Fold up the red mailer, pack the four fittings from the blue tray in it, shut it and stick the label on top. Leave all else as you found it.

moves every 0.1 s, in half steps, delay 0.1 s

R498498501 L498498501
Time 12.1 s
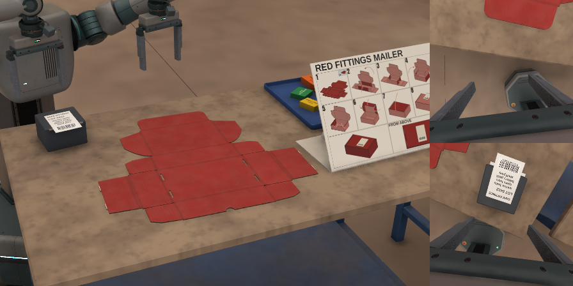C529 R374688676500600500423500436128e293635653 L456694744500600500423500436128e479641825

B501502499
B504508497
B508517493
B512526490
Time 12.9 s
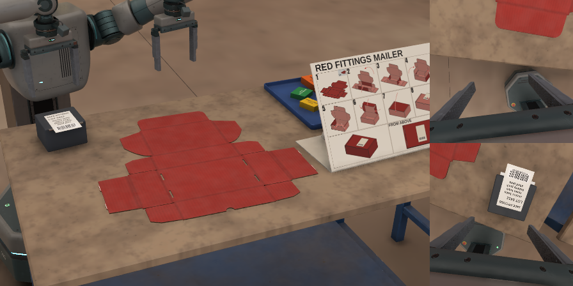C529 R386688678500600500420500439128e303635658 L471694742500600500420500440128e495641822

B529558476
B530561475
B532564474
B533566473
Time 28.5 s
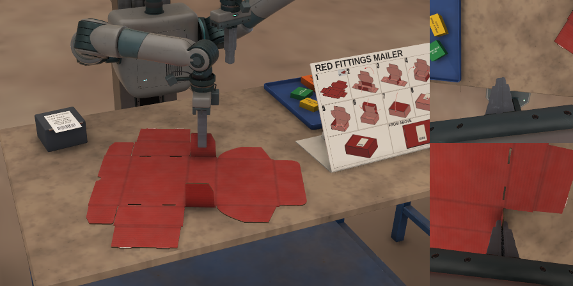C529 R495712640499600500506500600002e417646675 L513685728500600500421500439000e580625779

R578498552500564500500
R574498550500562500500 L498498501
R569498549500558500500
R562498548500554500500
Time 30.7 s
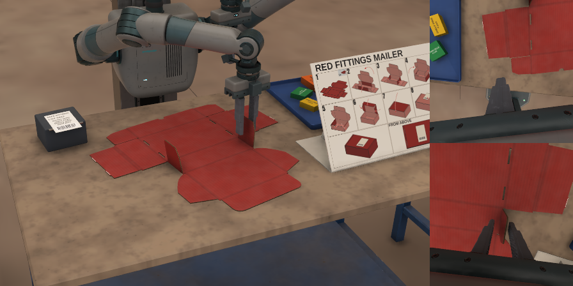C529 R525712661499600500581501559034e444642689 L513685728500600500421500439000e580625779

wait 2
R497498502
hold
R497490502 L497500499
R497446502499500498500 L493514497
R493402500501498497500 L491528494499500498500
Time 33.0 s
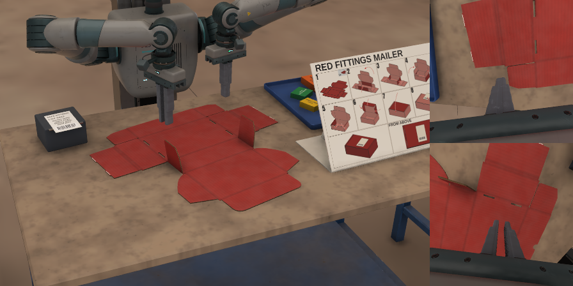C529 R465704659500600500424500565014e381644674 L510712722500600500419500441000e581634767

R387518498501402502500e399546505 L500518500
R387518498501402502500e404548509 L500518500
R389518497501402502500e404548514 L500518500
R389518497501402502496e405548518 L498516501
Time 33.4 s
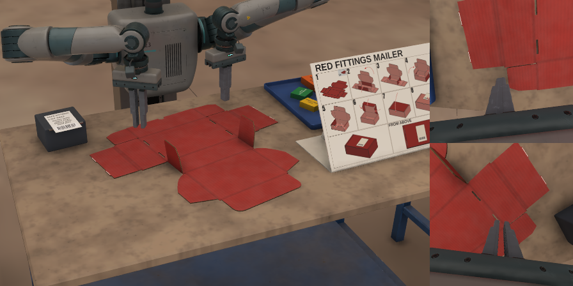C529 R446708658500600500401500514011e363651675 L510715722500600500419500441000e581636766

R396520500500402500500e411546521 L498516501
R405524499500408500495e421546522 L499516503
R427534501500432500500 L499516503
R451542501499460503500 L501516502
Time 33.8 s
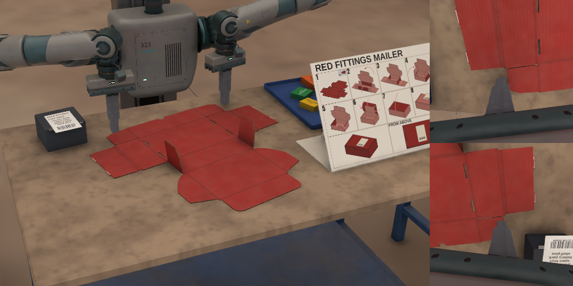C529 R427712658500600500409500458000e346660679 L510718722500600500419500441000e581637765

R475550502 L501516502
R489550502 L501516502
R497536502
R499520503500500500500
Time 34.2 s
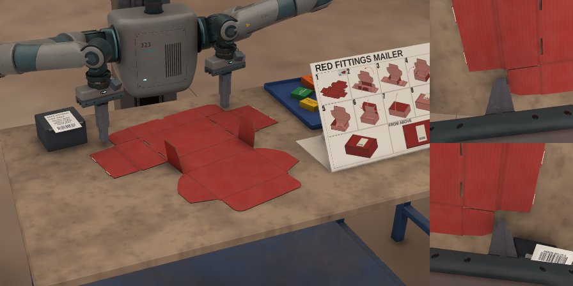C529 R421720657499600500418499443000e341665680 L510721722500600500419500441000e582639764

R501504502
hold
L499502503500500500500
R502502503
R510502508500498500500 L493502497
R516500514 L486500492
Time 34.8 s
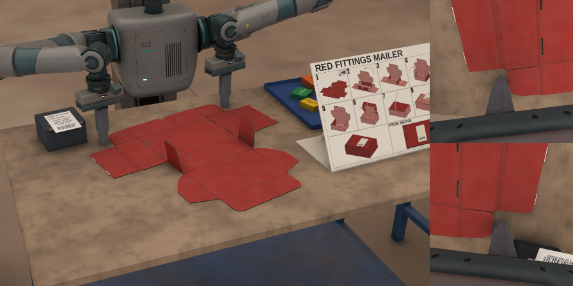C529 R421722658500600500418500443000e340667680 L510722722500600500419500441000e582639764

R521500518 L481500489
R519500514502498499500 L481500489
hold
R510500508502498499500
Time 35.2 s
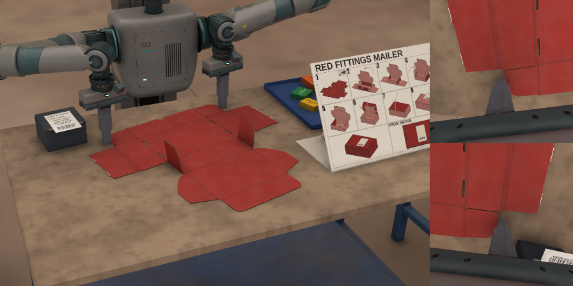C529 R423722659499600499419499442000e342666679 L508722721501600501419501441000e580638761

hold
hold
R510488508 L492490495
R511478510 L492478495
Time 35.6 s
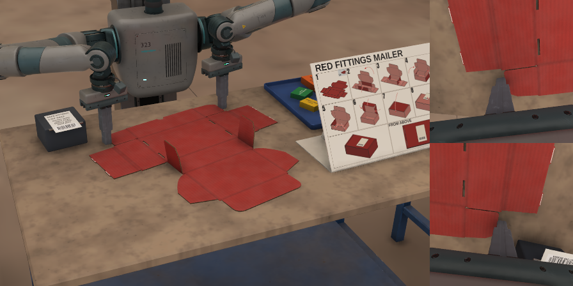C529 R423722659498600499419498442000e342666679 L508722721502600501420502441000e579638761

R514464510e510478501 L490464495
R516458514 L487458491
R517458515 L485458491
R516462514 L485462491
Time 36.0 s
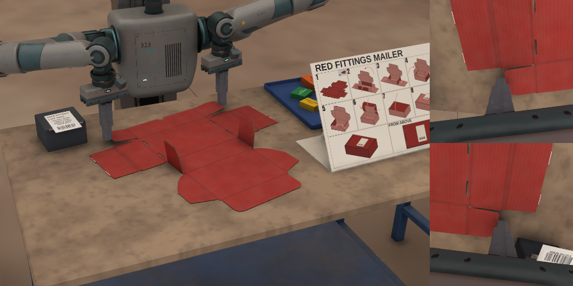C529 R423717659498600499419498441000e343663679 L507717720502600501420502441000e578636762

R505474504 L496474498
R492490495 L510488508
R483514487 L520514516
R480534487 L522536519e524520515
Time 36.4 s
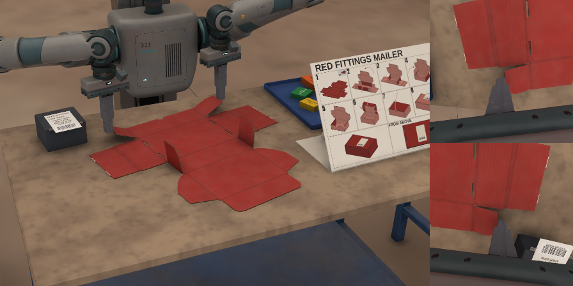C529 R424713660499600500419499441000e344661680 L506713720501600501419501441000e578635763

R486546492 L516548514
R494546499 L506546506
R507530507 L492530495
R517510515 L482512490
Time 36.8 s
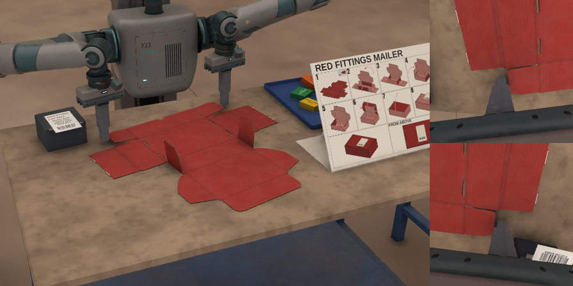C529 R421720658500600500419500441000e341666680 L509719722500600500419500441000e581638764

R520486516 L481486489
R517466515 L485468491
R520454516e521472496 L481454489
R525448520e526468496 L476448485
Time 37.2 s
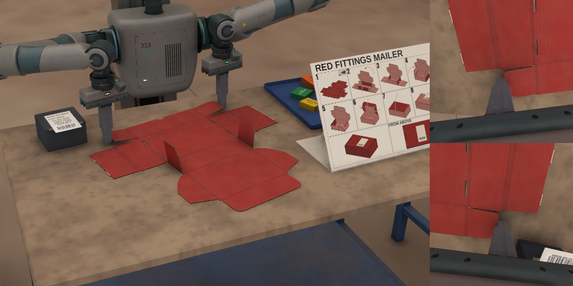C529 R423720659499600500419499441000e342665679 L507719720501600501419501441000e579637762

R531450523e532466494 L471450481
R536454527 L466454477
R540460529504500495500 L461460473496500505500
R545468533506500491500 L456468469494500509500
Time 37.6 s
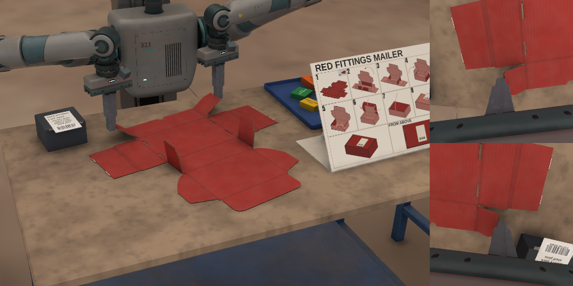C529 R427711662499600500419499441000e346659679 L504711718501600501419501441000e575633761

R552480538509500487500 L449480464491500513500
R558490543509502487500 L442490461490500514500
R562502548509500485500 L438504459488500515500e479506471
R561518547510500486500 L439520460488500515500
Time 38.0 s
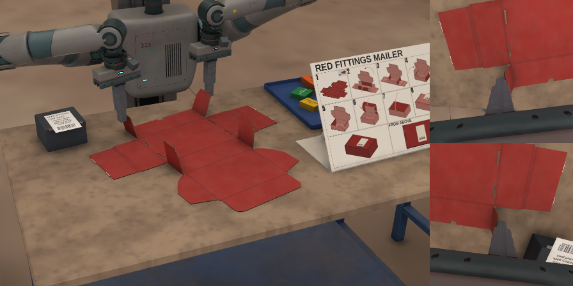C529 R435707668504600504419506441000e350657677 L495707711496600497420495441000e571632757

R556534543510500486500e517518486 L446534463490500514500
R549544535509500487500e516520488 L453544468490500511500
R537548528 L465548475
R528546522 L474546481496500505500
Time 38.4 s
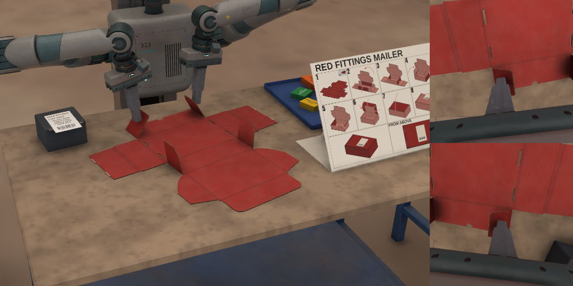C529 R445711675512599509420515442000e354659675 L486711705488599491420485441000e567634751

R518540517 L481540489
R509522511 L490528495
R487468491496500505500 L503498505501500497500
R465414475494502509500 L513468513502500496500
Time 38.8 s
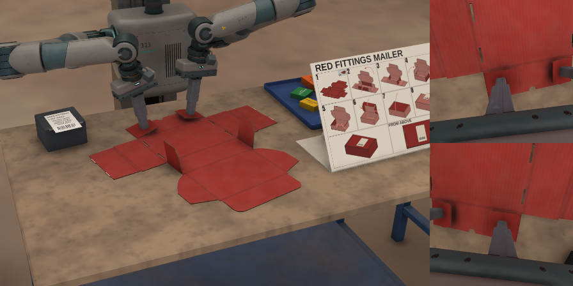C529 R449719678513599510420517442000e355662674 L482719702486599490421483442000e566638747

R456380461491510513500e498440520 L522444519504500495500
R462382455493524512510e504436521 L526436522504500495500
R490408452498550508508e516446514 L526436522503500493500
R515436450503574501517e521460508 L525438520502500492500
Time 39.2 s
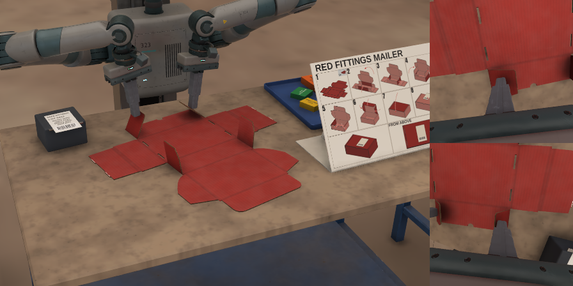C529 R443703672509599506417510446008e355654677 L485712704489599492420486441000e566634750

R533458448507592496500e525470503 L522438519501500490500
R540464448505598492539e524472504 L520438520501500487510
R542466447504600491500e524472504 L515444524498500485508
R544464446501600490523e525470505 L509454525495500484516
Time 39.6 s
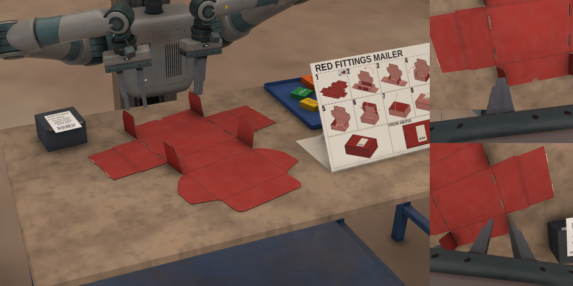C529 R446694663512599504401512491049e358648678 L488702707494600492420491441005e566628755

R543466444501600490500e528468506 L495472529490500480500
R543464444500598488540e530466507 L485488533486498478526
R540466444498598489540e533464507 L478500536482498476500
R537466446495594489527 L477504534482498479500
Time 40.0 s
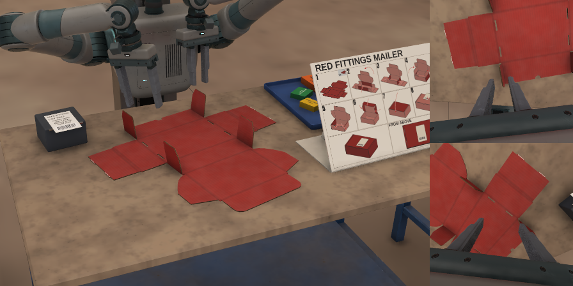C529 R454688653518598497413517547101e363642679 L489696711505599488419497441036e560620758

R526476462496568493500 L483504525486500485500
R514486481497536495500
hold
hold
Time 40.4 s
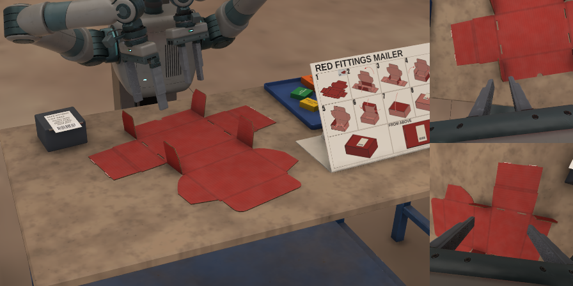C529 R458684646519597487442522579128e367637680 L485697716515597479419500441036e553613759

hold
hold
hold
hold
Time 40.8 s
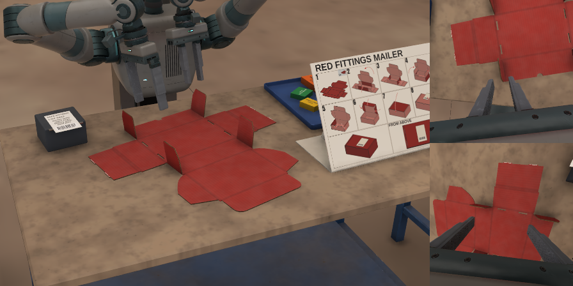C529 R458684646519597486443522579128e367637680 L485697716515597479419500441036e553613759

hold
hold
R502498503
R505498504
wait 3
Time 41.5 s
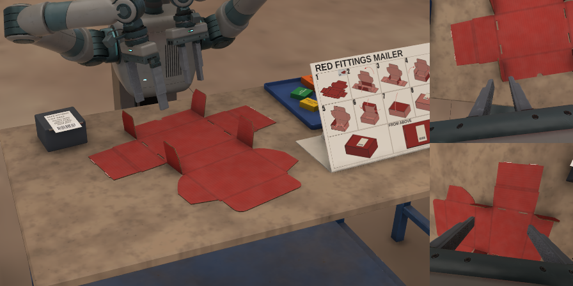C529 R459684646519597486443522579128e367637680 L485697716515597479419500441036e553613759

hold
R499500503 L494496499502498499500
L490502495498496497500
R500502500 L492532488479496482500
R499502498 L504568481455498467500
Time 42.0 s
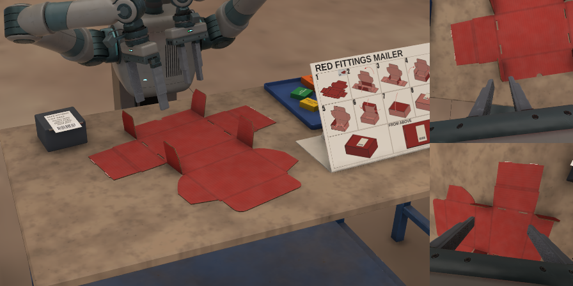C529 R459684646519597486443522579128e367637680 L485697715516597480420500440036e551613759

R497502499498498501500 L519584471442500457500
L527576464440500455500e350468465
R498502501 L521548470457500470500e386484471
L513524483478500483464
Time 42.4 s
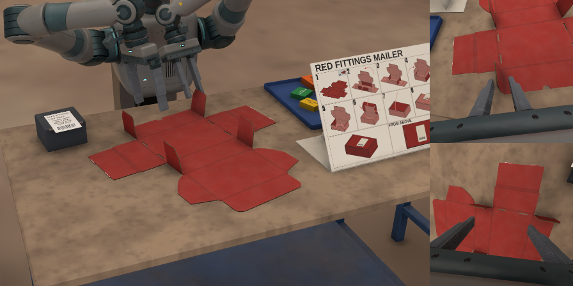C529 R458685646519597486442523578128e367638680 L487709710536582455421501439036e532607755

R502502499 L504504495
R503502501 L503498501502500503500
L506492494521500518500
R498502501 L511486488542500532500
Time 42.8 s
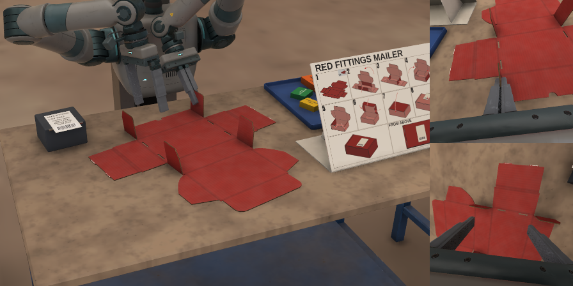C529 R459685645519597486442523578128e367638680 L488712708541574447421501439002e524606753

R500502500 L518482479557500544500
L521484477562500548500
R500502500 L520488475563500550500
R497502499500498500500 L520492475564500549500
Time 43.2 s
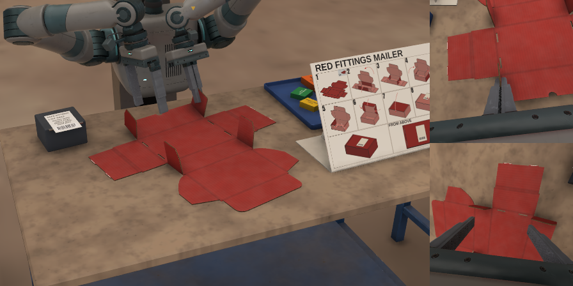C529 R458686645519597486442523578128e367639680 L490709705523593470421501439003e547615754

L520496475564500549500
R500502500 L522502474564500549500
R500500500 L522506474564500549500
R500504500 L521510477564500549500
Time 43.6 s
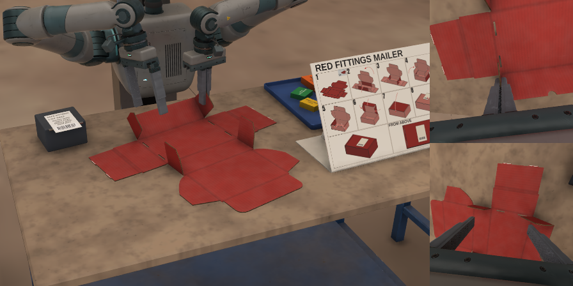C529 R458687644519597486441523578128e366639680 L494708700495600507420500440003e563633748

R498524501 L519516478564500549500e506620435
R498546501 L516518480561500544500
R499560503 L510516486544500531500
R499558503
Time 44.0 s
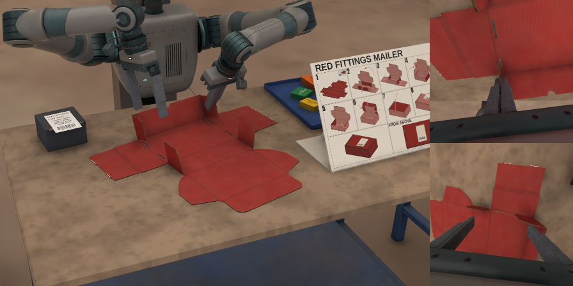C529 R458690644519597486441523578128e366641679 L498709696468585542420500440003e566652738

R500540504
R500520504
hold
R503508501 L498504504500500500528
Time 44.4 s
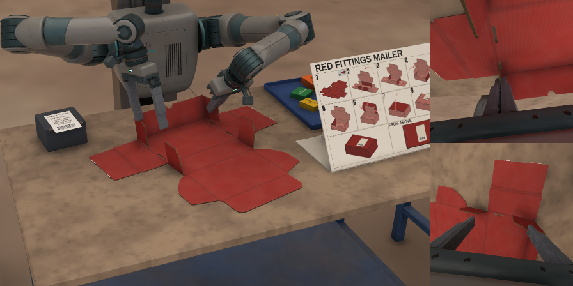C529 R458698644519597486441523578127e364644677 L498710695462578550420500439002e565658735

R510516494e513504494
R519524488e518508491 L500496500500502500517
R519524488e516508492 L515462479
L535432454499500498500
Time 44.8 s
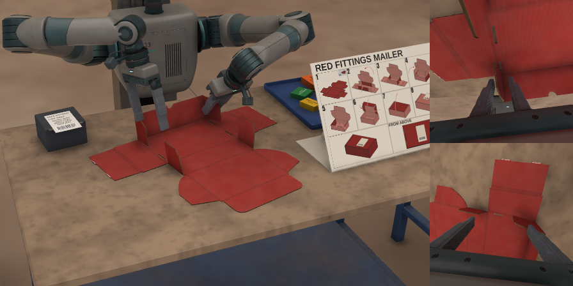C529 R459698643518598487441521578127e366644677 L498711695462578550420500440033e565658735

R505518497 L557420426489500490500
L572432409475500480500e443454482
L584454394462500470500e444448486
L592470384452500462503e449448495
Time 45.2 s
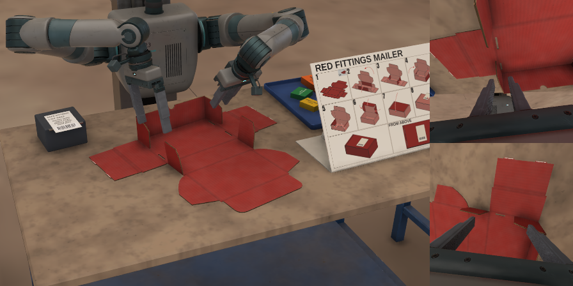C529 R460699642518598488441520578126e368644677 L506700684465582546420500440033e559653733

L598478378444500457500e458454498
L596480382444500457500e468460502
L569484415459500469500e479474501
L539490456
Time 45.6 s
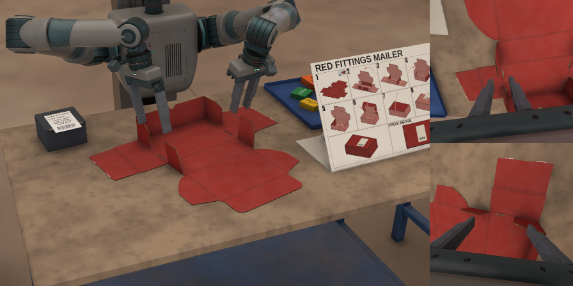C529 R460699642518598488441520578126e368644677 L522696664485597520420500439036e552645732

hold
L503498498
hold
hold
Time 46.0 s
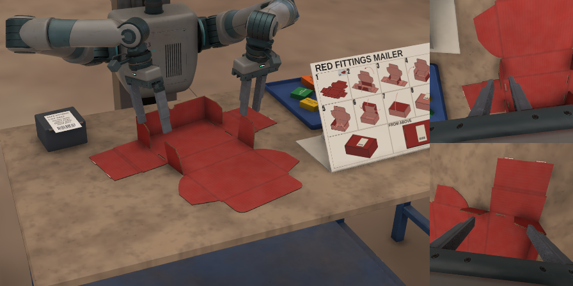C529 R460699642518598488441520578126e368644677 L527695659492599511420500439036e551643733

hold
hold
L500536504512500507500
L500572507522502517500
L491600513531502523500
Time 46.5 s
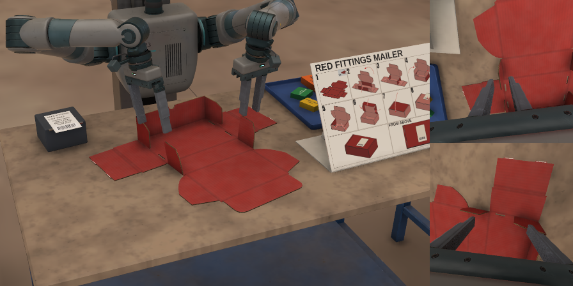C529 R460699642518598488441520578126e368644677 L527695659491599512420500439036e551644732

R500514500496502498500 L482596516529500524500
L482564516522500517500
R499512503495502496500 L489530512511500510464
R499512503495502496500 L494506506504500502500
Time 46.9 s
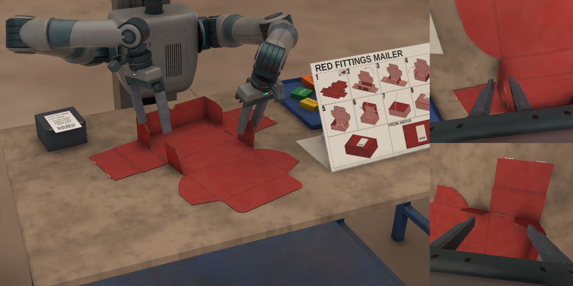C529 R460699642518598488441520578126e368644677 L525711660479594528420500440036e550658726

L498498504499500498500e493494500
L496496505486500490500
L494492509474500481500
R499514503496504498500 L491488515464500473500
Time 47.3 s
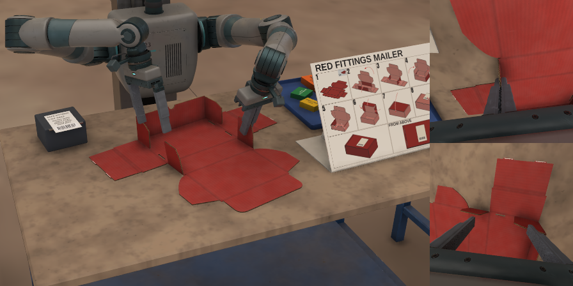C529 R460699642518598488441521578126e368644677 L524712661479594529420500440003e550657726

L487486520458500468500
L483486522450500463500
R500514500495502496500 L482486523446502461500
L479488527443502458500e519418566
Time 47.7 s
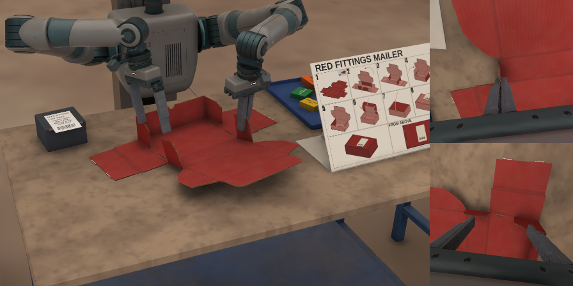C529 R460699642518598488442521579126e368644677 L522710663497600506421501439003e560645737

L478492528442502457500e499418558
R498514501495502496500 L476494529440504455500
R498514501 L476500529440504455500
R500514500495504496500 L477504527442504457500
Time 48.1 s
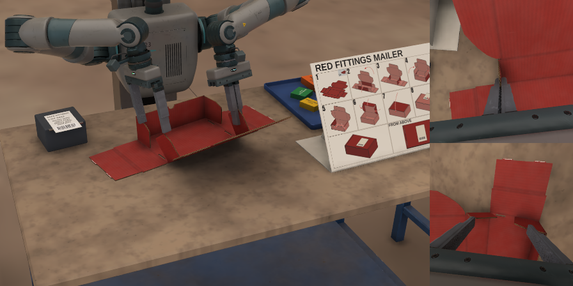C529 R460699642518597487442521579126e367644677 L519709668523593471421501439003e561631748

R500514500 L481504522455502467500
hold
hold
L501502502500500500500
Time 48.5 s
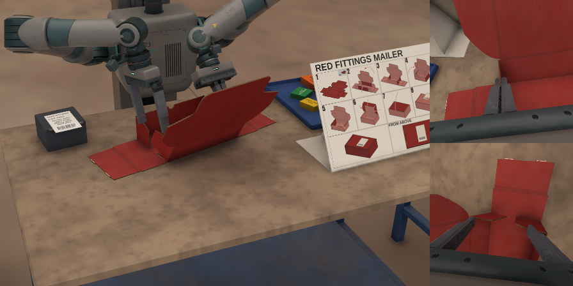C529 R460699642519597487443522579127e367644677 L516709671541574447420500440003e553623749

L501502502
hold
hold
R498514504501500502500
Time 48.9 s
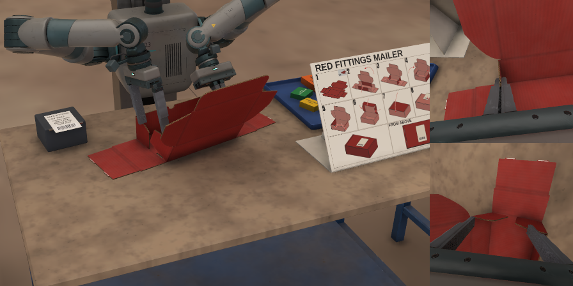C529 R460699642519597486444522580127e367644677 L516709671540574446420500440002e553623749

R494518509506502506491
R492522510510502508500
R494518506510502508493
R498516504
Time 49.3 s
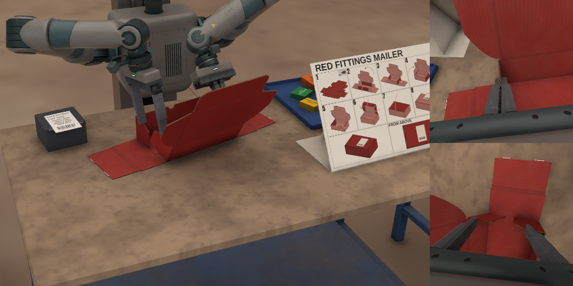C529 R459701643515598491443516581112e368644676 L516709671540574446420500440002e553623749

R499514503502500503500 L501502502500500500528
R497512507501500502500
R493514512501500502490 L501498502
R491516515501498502500 L486468523
